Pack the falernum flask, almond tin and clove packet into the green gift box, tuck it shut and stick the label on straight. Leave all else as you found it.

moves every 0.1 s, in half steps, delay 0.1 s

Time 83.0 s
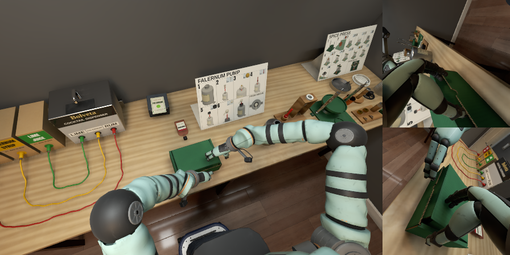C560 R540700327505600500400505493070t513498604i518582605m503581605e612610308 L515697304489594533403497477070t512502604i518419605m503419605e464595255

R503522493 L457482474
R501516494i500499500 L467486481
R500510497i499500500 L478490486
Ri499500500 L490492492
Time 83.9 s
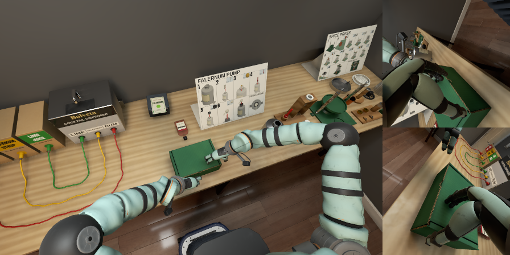C560 R540706326505600501400505493070t513498604i518581605m503581605e612612309 L505694298489594532403496477070t512502604i518419605m503419606e454595247

L502500499
Rm501500500
L500498497
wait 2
R500476497t500504500i500496500m500496500 L495496513502492496500t500496500i500503500m500503500
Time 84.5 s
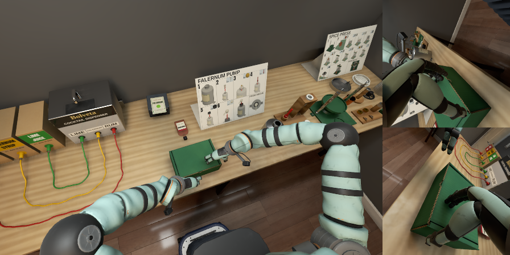C560 R540706326505600500400505493070t513498604i518581605m504581605e612612309 L505694298489594532403496477070t512502604i518419605m503419606e454595248

R500458503t500510500i500490500m500490500 L488494528503482491500t500490500i500509500m500509500
R491458526500494500500t500512500i500488500m500488500 L486494532506482481500t500488500i500511500m500511500
R481466550500490503500t500512500i500488500m500488500 L484496533511484473500t500488500i500511500m500512500
R473480570500490503500t500503500i500498500m500499500 L479496537514484471500t500489500i500511500m500512500
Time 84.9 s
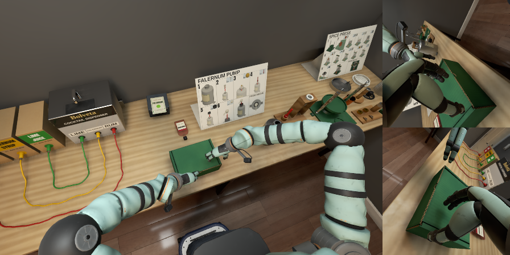C560 R539699328505600500401505491054t513506604i518572605m504572605e612610308 L503693304493594534405505468055t513494605i518427605m503426606e450598247

R470492579500488503500t500509500i499494500m500497500 L479496537514484471500t500498500i500501500m500501500e444564486
R473492580501486504500t500503500i500496500m500496500 L481496535515484472500t501491499i500506499m500503499e448568485
R477488575501488504500t500503500i500496500m500495500 L484496536517482471500t500499500i500504500m500504500e450574484
R481488557501492504500t500504500i500496500m500498500 L482494537518480473500t500497500i500505500
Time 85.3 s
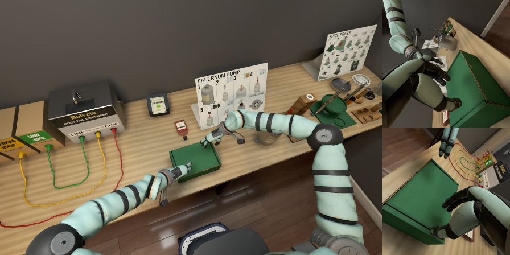C560 R532696348502600500402502480038t513515605i518564605m504566605e604623313 L499693314510589545415531457036t513484604i518436605m503434605e435616243

R486492536502494503500t501513497i500491498m500496499 L482496537517480476500t500499500i500501500m500501500
R494494519501496502500t499500500i500501500m500499500 L483494539517478476500t501488498i500507499m500503499
Rt500497500i500503500 L484494540516476477500t500498500i500502500
L484496543515474480500t500493499i500506499m500505499
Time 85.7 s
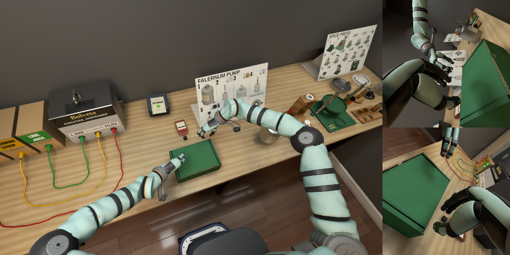C560 R529695355501600499403500476026t513522603i518559604m504562605e599628314 L495692322518581556429550450029t513481604i518440605m503438605e431624242

R503498498 L484496547515472482500t499505501i500497501m500500501
L483494549511470485500m500499501e515522529
L483494549505468487500e519514531
L485494549502466489500i500499500e523508533
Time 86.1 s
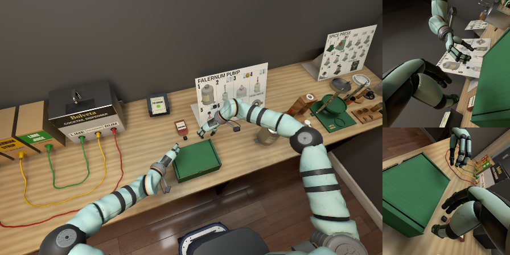C560 R529695355501600499403500476035t513516604i518564605m504563605e599628314 L490691333515573567448563443026t513479604i518441606m503440605e432630246

L484494550499466491500e527504535
L485490549494466492500e532494536
L487492548491466491500e539486539
L486490546487468492500
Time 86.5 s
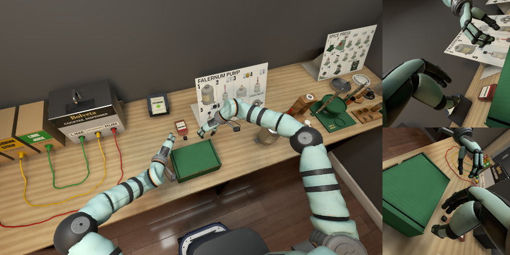C560 R529695355501600499403500476035t513516604i518564605m504563605e599628314 L485691345504573568470566431029t512481605i518440606m503440606e437631253

L488492545484468491500
L488490545483470493500
L486490544482472491500
L485490542480472489500
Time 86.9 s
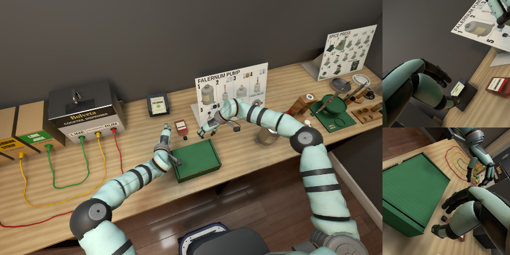C560 R529695355501600499403500476035t513516604i518564605m504563605e599627314 L481690357494582557495557418029t512481605i518440606m503440606e449626262

Re496506501 L487490541480472489500e566472535
L490490534482476491500
L494488526485482493500
L499490516492490496500
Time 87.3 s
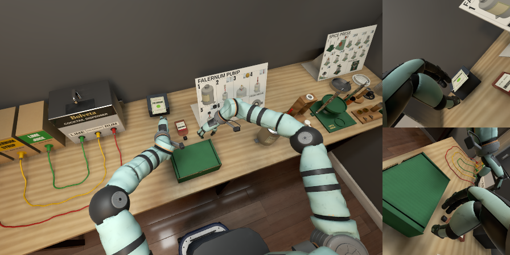C560 R530695355500600499403500476035t513516604i518564605m504563605e599627314 L477689365491590544516545412029t512481605i518440606m503440606e460621268

hold
hold
hold
hold
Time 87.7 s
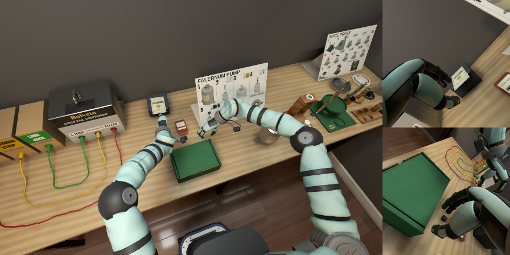C560 R530695355500600499403500476035t513516604i518564605m504563605e599627314 L477689367492591541519542411029t512481605i518440606m503440606e462620268

hold
B504500500
B514500500
B527500500
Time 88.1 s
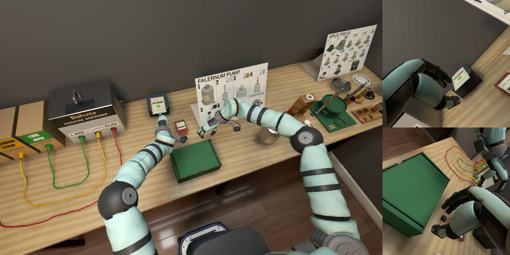C560 R529694357500600500403500476035t513516604i518564605m504563605e598628317 L477688368491590542519543412029t512481605i518440606m503440606e461620271

B538500500
B543500499
B543501499
B536501500
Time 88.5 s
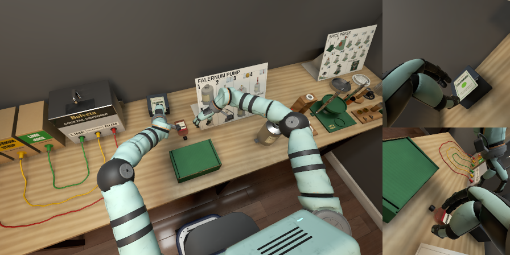C560 R523697376501600499403500476035t513516604i518564605m504563605e592628333 L470690388492591541519542411029t512481605i518440606m503440606e455621288

B524500500
B510500500
hold
hold
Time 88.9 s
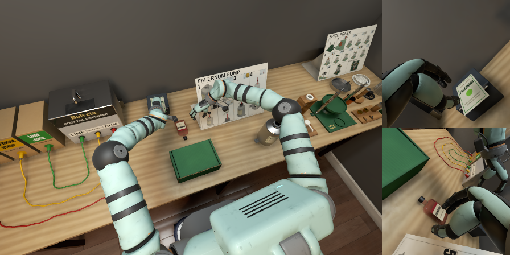C560 R521696382501600499403500476035t513516604i518564605m504563605e592626339 L469689393491591541519542411029t512481605i518440606m503440606e452619293

hold
hold
hold
hold
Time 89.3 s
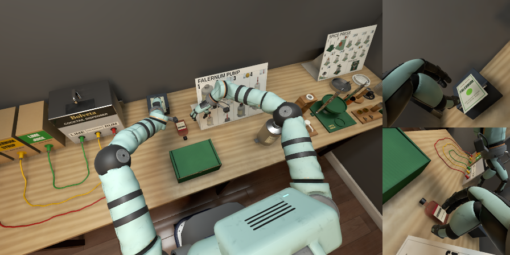C560 R521696381501600499403500476035t513516604i518564605m504563605e590628339 L469689393492591541519542411029t512481605i518440606m503440606e453621294

hold
hold
hold
L498522501508500501500
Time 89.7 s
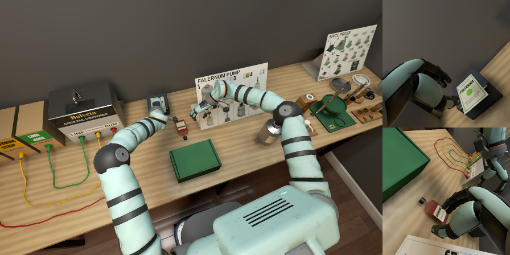C560 R521695380500600500403500476035t513516604i518564605m504563605e591627339 L469688392491591542519543411029t512481605i518440606m503440606e453620294

L497548509518500505500
L495564513526500506500
L495572511531500505500e494606512
L497566507528500505500e504598509
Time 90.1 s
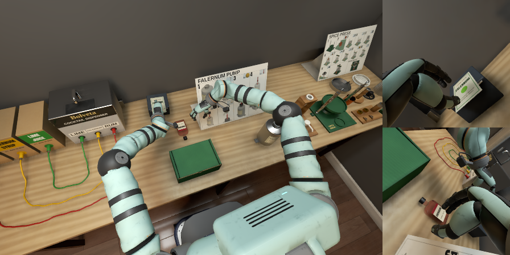C560 R521696381501600499403500476035t513516604i518564605m504563605e591628339 L468702396488582556517558420029t512482605i518440606m503440606e450638296

L500550507519500503500e513580508
L499530513513500501500e520554508
L497512517
L498502511
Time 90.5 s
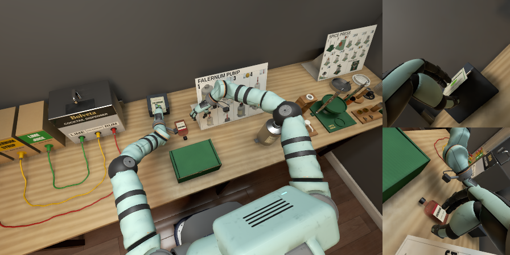C560 R521695381500600500403500476035t513516604i518564605m504563605e591627339 L467710399487576564516565426029t512482605i518440606m503440606e453650297

hold
hold
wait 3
L498496497
hold
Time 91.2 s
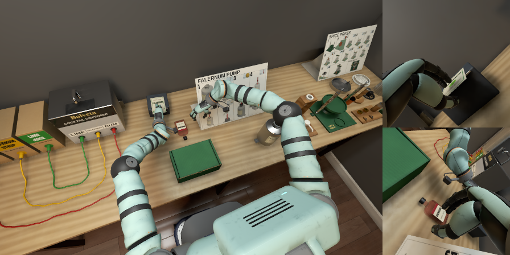C560 R521695381500600499403500476035t513516604i518564605m504563605e591627339 L467710400487576564516566426029t512482605i518440606m503440606e453650297

hold
hold
Lt500494500i500506500m500506500
hold
Li500506500m500506500
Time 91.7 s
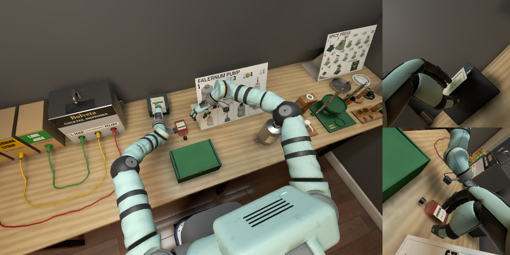C560 R521695381500600499403500476035t513516604i518564605m504563605e591627339 L467710400487576564516566426022t512478605i518444606m503444606e453650297

Lt500495500i500506500m500506500
Lt500496500i500506500m500506500
Lt500495500i500506500m500506500
Lt500495500i500507500m500506500
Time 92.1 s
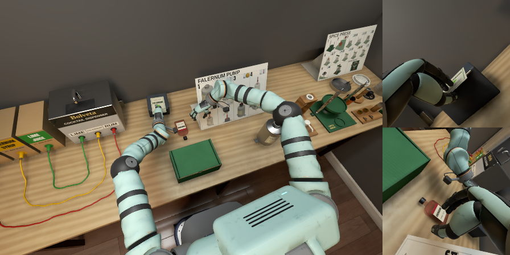C560 R521695381500600499403500476035t513516604i518564605m504563605e591627339 L467710400487576564516566426011t513474605i518450606m503450606e453650297

Lt500495500i500507500m500502500
L500496497t500498499m500502499
Lt502485494i499510495m501507496
Lt504472486i499518490m501511494
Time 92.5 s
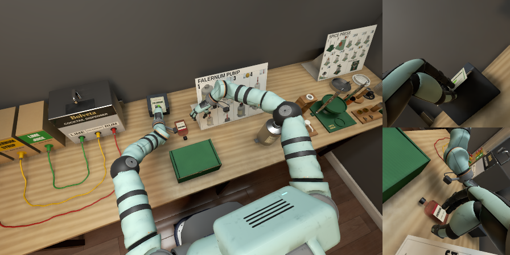C560 R521695381500600499403500476035t513516604i518564605m504563605e591628339 L467710400487575564516566426007t512472605i518454607m503452606e453650297

Lt505464479i498523485m501513493
L502494499501500502500t505467481m501514493
L500484500506500501500t504472484i499524486m501515492
L501472502508500501500t504474485
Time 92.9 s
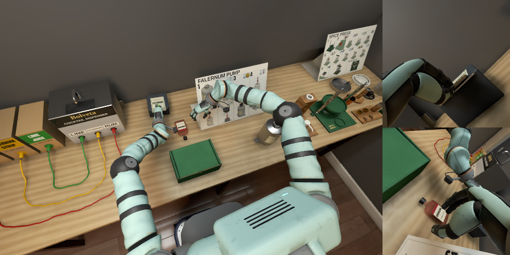C560 R521695381500600499403500476035t513516604i518564605m504563605e590628339 L466707400486573567515568428000t513463602i518455605m505454605e452650297

L503462500511500502500
L502452496514500502500m501510494
L500448497515500504500e500484500
L500448500515500504500e500490500
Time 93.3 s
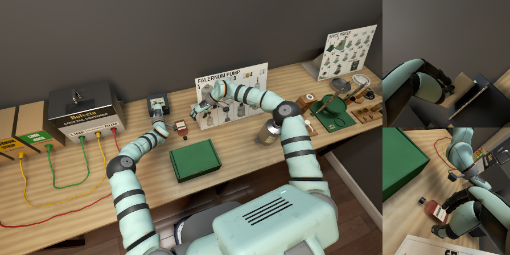C560 R521695381500600499403500476035t513516604i518564605m504563605e591627339 L466699401484567572514574434000t513463602i518457605m501456604e451648296

L501446504515500504500e492502496
L497444507517500503500e489504495
L497440507519500503500e496496498
L512440489517500503500
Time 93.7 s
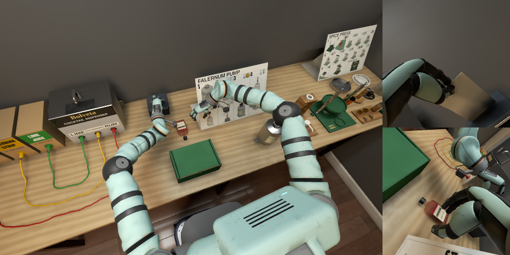C560 R521696381501600499403500476035t513516604i518564605m504563605e591628339 L466686403482556581512583445000t513463602i518457605m501456604e448645295

L533446463509496503500
L550464438504494502500
L563486422503496500500e487498492
L570498415502496499500e492510496
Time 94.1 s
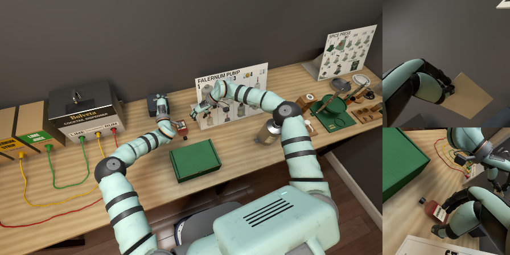C560 R521695381500600499403500476035t513516604i518564605m504563605e591627339 L476678391479552583512586450000t513463602i518457605m501456604e444642292

L571498414500494500500t504476486i498523485m503510494e496522498
L573496415501494502500e504532502
L573490415503494500500e511538505
L571490414503494500500e517546507
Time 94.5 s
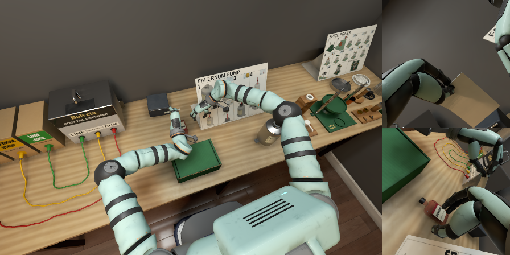C560 R521695381500600499403500476035t513516604i518564605m504563605e591628339 L490677375476551583514586451000t513463602i517457604m501456604e443646292

L570490415501494502500e526556509
L563492427501494502500e530560508
L549496444e528554505
L531500461502496499500e521538502
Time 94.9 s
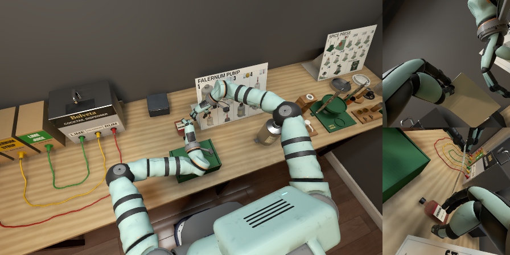C560 R521695381500600499403500476035t513516604i518564605m504563605e590628339 L505675357472550582515587452000t513463602i517457604m501456604e449660294

Le511516502
L504498495501500502500t503476486
hold
L500496497500500500500
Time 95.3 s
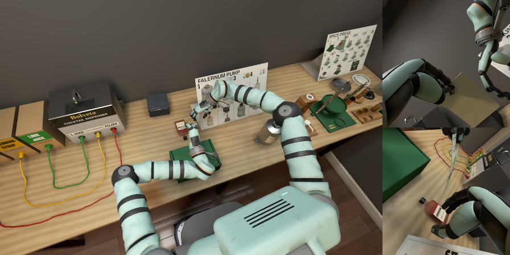C560 R521695381500600499403500476035t513516604i518564605m504563605e590628339 L507675355472550582516587453000t512463602i517457604m501456604e450662294

B496500500
B484500500
L500496493 B469500499
B457500499
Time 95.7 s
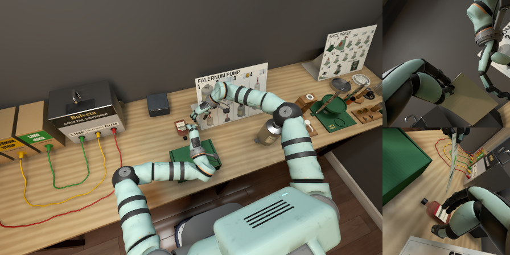C560 R523697376501600499403500477035t513516604i518564605m504563605e594627332 L509676350472550582516586452000t512463602i517457604m501456604e453662287

Lt503477487i498524485 B451500499
B453500499
B463500499
B478500499
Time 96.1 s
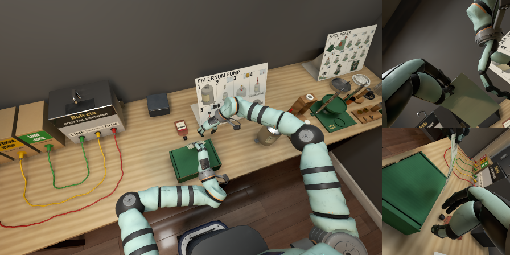C560 R531694353500600500403500477035t513516604i518564605m504563605e599628314 L517674327472549583515587454000t512463602i518457604m501456604e459662269

hold
hold
hold
hold
